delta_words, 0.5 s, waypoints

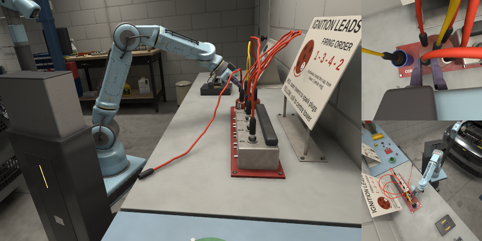R 229 256 1017, 71 69 -14, -19 -1 -98, 16. Base. Camera 409, -3 37 93, 100 9 0

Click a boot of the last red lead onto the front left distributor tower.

R left 1 down 10 near 1 tipaway 0 close 16 B500500500
